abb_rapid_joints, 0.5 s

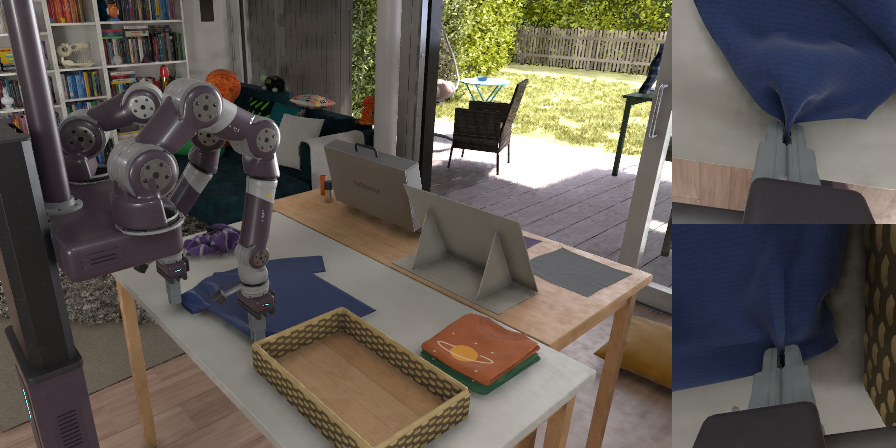R joints -3 47 62 83 0 -13 2, 291 -177 834, 0 0 -100, 1 -100 0, 4. L joints -24 66 40 110 0 -35 24, 205 124 831, -1 0 -100, 0 -100 0, 4. Torso joints 884. Base. Camera -280 -1199 1602, 58 72 -38, 78 -63 0
T_ROB_R: MoveAbsJ [-3.1,47.1,62.3,83.2,0.5,-12.8,2.1], vmax, fine, tool0;
T_ROB_R: g_MoveTo 3.7;
T_ROB_L: MoveAbsJ [-23.7,65.7,40.1,109.7,-0.4,-35.1,24.3], vmax, fine, tool0;
T_ROB_L: g_MoveTo 4.3;
Set_torso [883.6];
Set_base [0.0,0.0,0.0];

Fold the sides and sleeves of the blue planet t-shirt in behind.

T_ROB_R: MoveAbsJ [-3.1,51.8,61.9,79.2,0.6,-13.1,2.0], vmax, fine, tool0;
T_ROB_R: g_MoveTo 0.0;
T_ROB_L: MoveAbsJ [-23.8,65.7,40.1,109.7,-0.3,-34.9,24.2], vmax, fine, tool0;
T_ROB_L: g_MoveTo 0.0;
